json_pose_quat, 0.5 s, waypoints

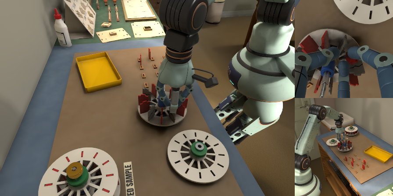R 388 394 108, 0 0 -100, 90 44 0, 15, tips 0 -16 146, 14 8 146, -13 8 146. Base. Camera 444 801 487, 3 -75 -66, -100 -4 0
{"arm": {"position": [0.388, 0.394, 0.108], "rotation": [0.001, -0.528, -0.849, 0.000], "gripper": 0.015, "thumb": [0.000, -0.016, 0.146], "index": [0.014, 0.008, 0.146], "middle": [-0.013, 0.008, 0.146]}, "base": [0.000, 0.000, 0.000]}

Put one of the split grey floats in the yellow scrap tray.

{"arm": {"position": [0.387, 0.394, 0.088], "thumb": [0.000, -0.016, 0.147], "index": [0.014, 0.007, 0.147], "middle": [-0.014, 0.008, 0.147]}}
